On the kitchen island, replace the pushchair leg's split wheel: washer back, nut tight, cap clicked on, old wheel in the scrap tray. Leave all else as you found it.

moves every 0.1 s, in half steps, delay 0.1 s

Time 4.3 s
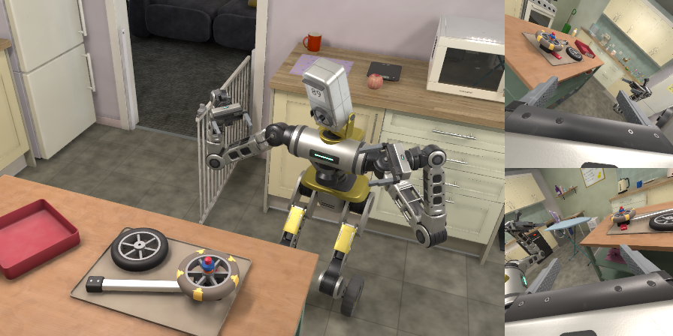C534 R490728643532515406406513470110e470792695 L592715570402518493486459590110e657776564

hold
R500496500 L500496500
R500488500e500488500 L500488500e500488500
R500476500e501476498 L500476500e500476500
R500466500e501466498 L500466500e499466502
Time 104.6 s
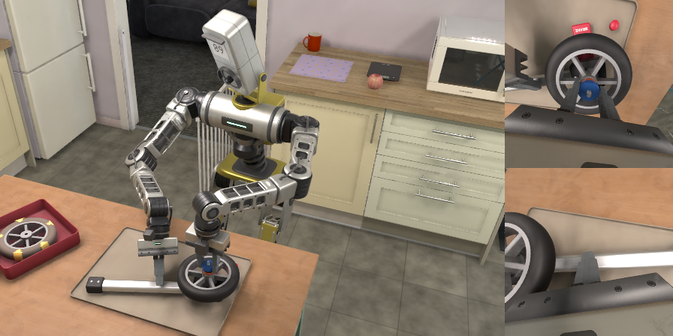C534 R441769493508576436401499487000e412735596 L475753495500600500588500453034e535705535

L498504499500522500500
hold
hold
L501500498500496500500
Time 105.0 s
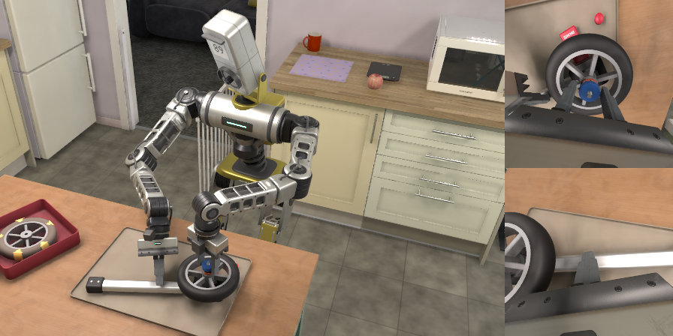C534 R441769493508576436401500487000e412735596 L475753495500600500576500435044e535706535

L499500497500474500500
L499500497500446500500
L498502499502420501500
L498502499502402501500
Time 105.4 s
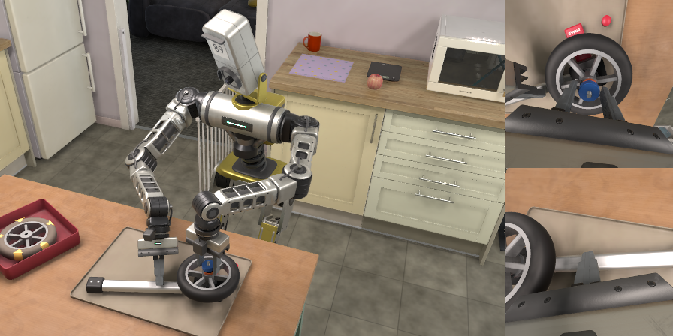C534 R441769493508576436401500487000e412735596 L475753495500600499591500459044e535706535

L499502497500394500500
L499502497500392500500
L501502498500392500500
L501502498500392500500
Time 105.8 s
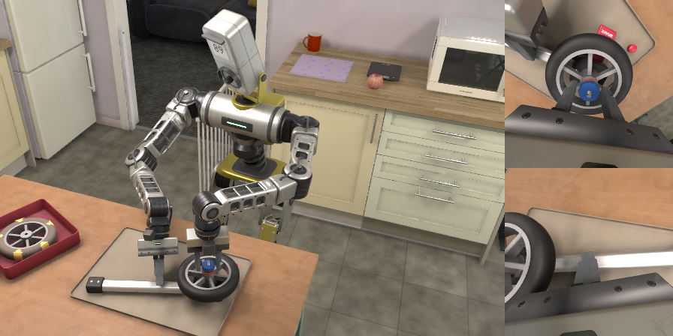C534 R441769493508576436401500487000e412735596 L475753495500600500596500526044e535706535

L498502499500394500500
L498502499502394501500
L499502497502392501500
L499502497500392500500
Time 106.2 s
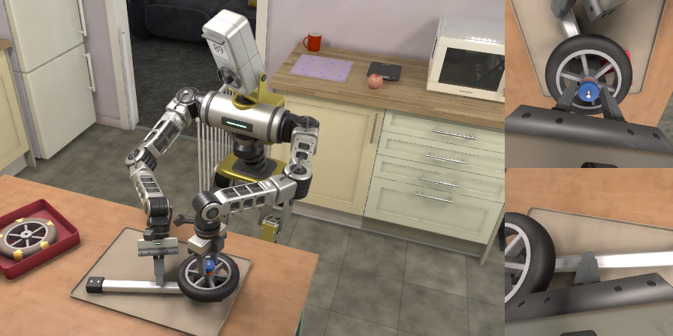C534 R441769493508576436401500487000e412735596 L475753495500600500539500592044e535706535

L498502499500392500500
L498502499500392500500
L501502498500394500500
L501502498500394500500
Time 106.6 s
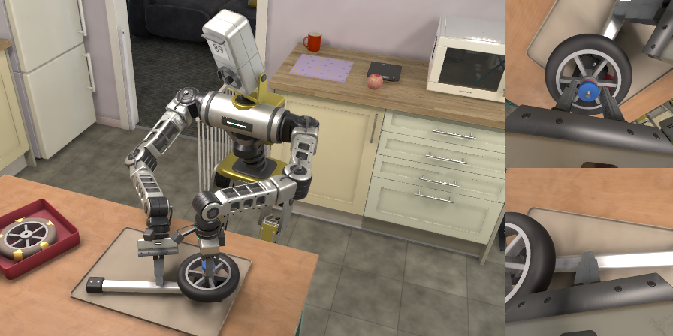C534 R441769493508576436401500487000e412735596 L475753495500600500459500591044e535706535

L499502497500392500500
L499502497500392500500
L498502499502392501500
L498502499502392501500
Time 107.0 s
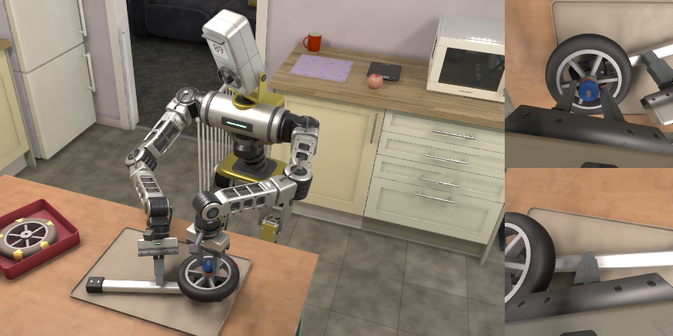C534 R441769493508576436401500487000e412735596 L475753495500600499410500543044e535707535

L501502498501394498500
L501502498501394498500
L499502497500392500500
L499502497500392500500
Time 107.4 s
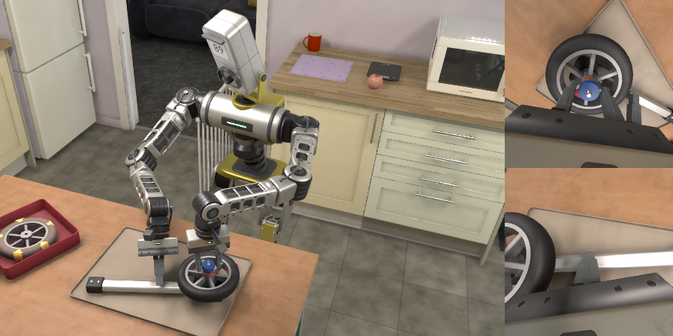C534 R441769493508576436401500487000e412735596 L475753495500600500410500456044e535707535

L498502499500392500500
L498502499500392500500
L499502497500394500500
L499502497500398500500
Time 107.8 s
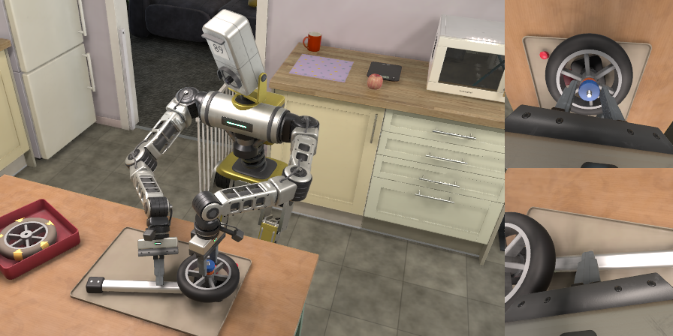C534 R441769493508576436401500487000e412735596 L475753495500600500461500408044e535707535

L498502499500424500500
L498502499500456500500
L499502497502480501500
hold
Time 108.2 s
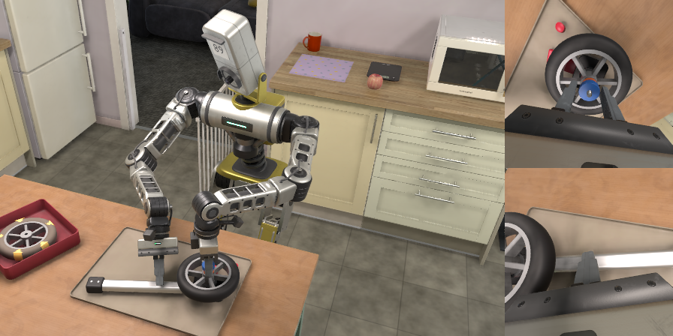C534 R441769493508576436401500487000e412735596 L475753495500600499519499402044e534708535

hold
L500502500500500500460
L500502500500500500460
L499502497500500500460
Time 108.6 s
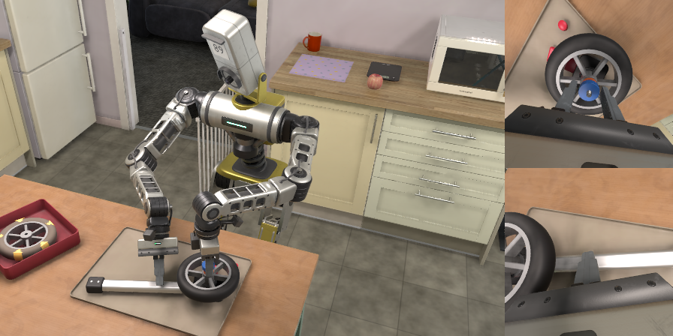C534 R441769493508576436401500487000e412735596 L475753495500600500520500402034e535708535

L498502499501500498490
L498502499501500498490
L498502499500500500490
hold
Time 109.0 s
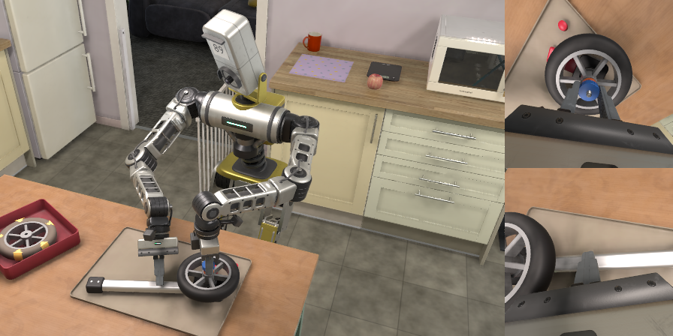C534 R441769493508576436401499487000e412735596 L475753495500600500520500402033e534708535

hold
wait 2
L498502499500528500500
L498502499500556500500
L498502499500582500500
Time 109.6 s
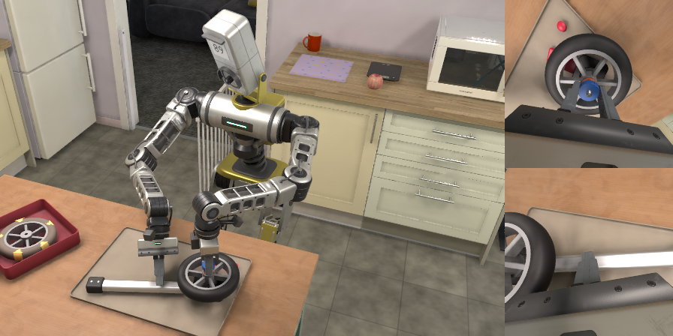C534 R441769493508576436401500487000e412735596 L475753495500600500506500400033e535708535

L498502499500600500500
L499502497500606500500
L499502497500606500500
L499502497500606500500
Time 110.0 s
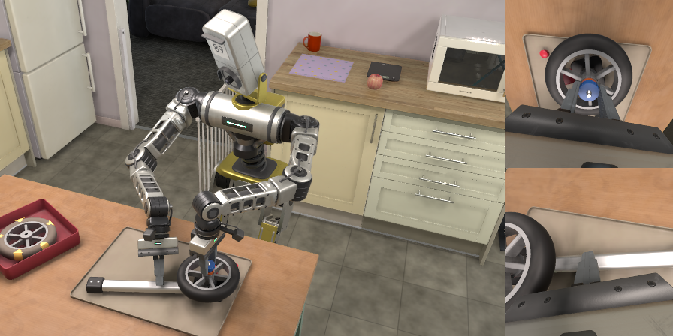C534 R441769493508576436401500487000e412735596 L475753495500600500438500422033e535707535

L499502497500608500500
L499502497500608500500
L499502497500608500500
L499502497500608500500
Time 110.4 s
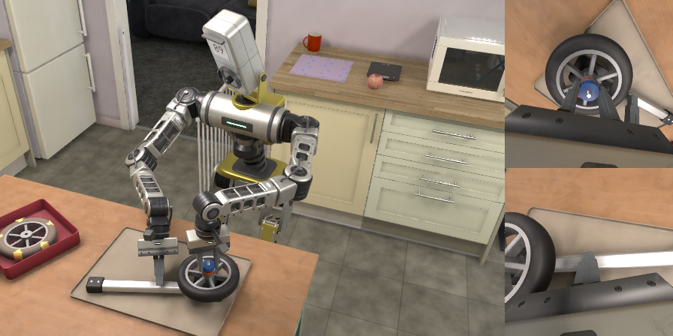C534 R441769493508576436401500487000e412735596 L475753495500600500400500491033e535707535

L499502497500608500500
L498502499500606500500
L498502499500606500500
L498502499500608500500
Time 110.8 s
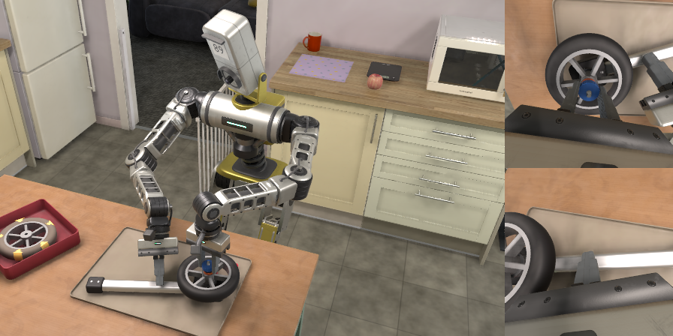C534 R441769493508576436401500487000e412735596 L475753495500600500424500565033e535706535

L498502499500608500500
L498502499500608500500
L498502499500608500500
L498502499500608500500
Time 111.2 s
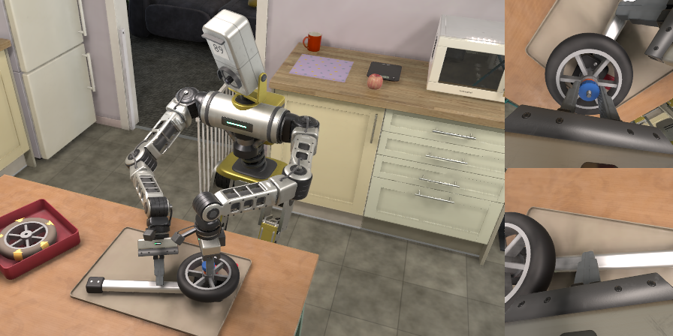C534 R441769493508576436401500487000e412735596 L475753495500600500485500599033e535706535

L498502499500608500500
L498502499500608500500
L498502499500608500500
L498502499500606500500
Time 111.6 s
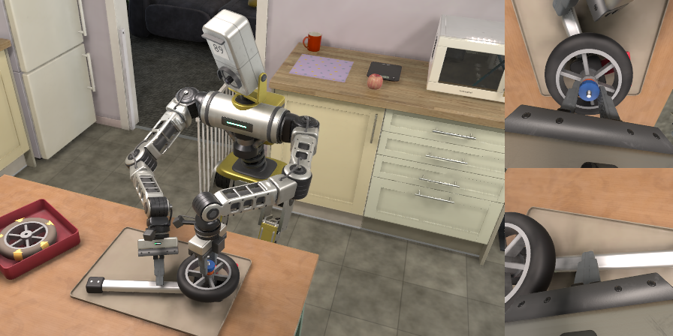C534 R441769493508576436401500487000e412735596 L475753495500600500562500579033e535706535

L498502499500606500500
L498502499500608500500
L498502499500608500500
L498502499500608500500
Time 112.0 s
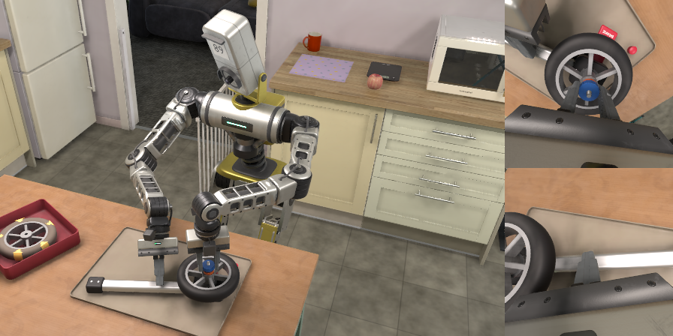C534 R441769493508576436401500487000e412735596 L475753495500600500600500500033e535705535

L498502499500602500500
L498502499500576500500
L498502499500546500510
L498502499500522500500
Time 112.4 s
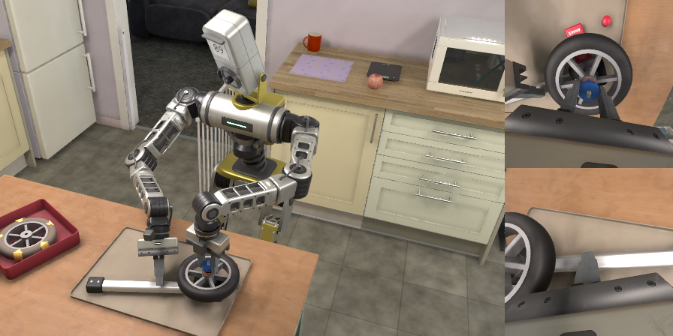C534 R441769493508576436401499487000e412735596 L475753495500600500582500443033e535705535

hold
hold
L502502497500494500500
L502502497502472501500
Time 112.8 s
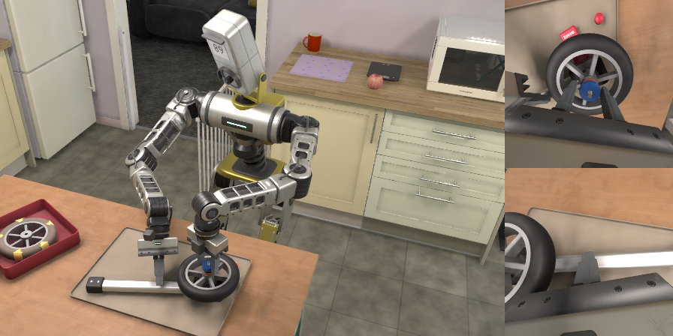C534 R441769493508576436401500487000e412735596 L475753496500600500576500435043e535705535

L499502497502446501500
L499502497500420500500
L498502499500402500500
L501502498500394500500
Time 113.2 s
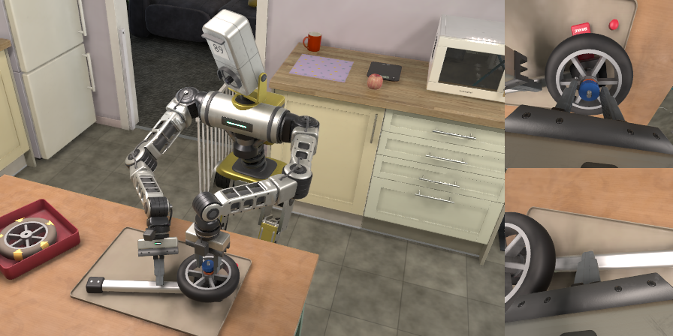C534 R441769493508576436401500487000e412735596 L475753495500600500595500467043e535705535

L501502498501392498500
L499502497500392500500
L497502498500394500500
L498502499500394500500
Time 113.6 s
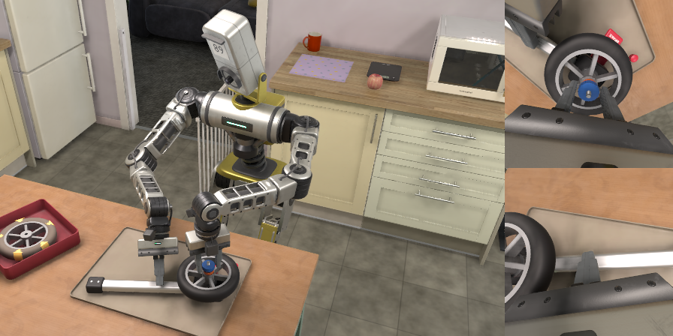C534 R441769493508576436401500487000e412735596 L475753495500600500589500545043e535706535

L498502499500392500500
L499502497500392500500
L499502497502392501500
L498502499500394500500
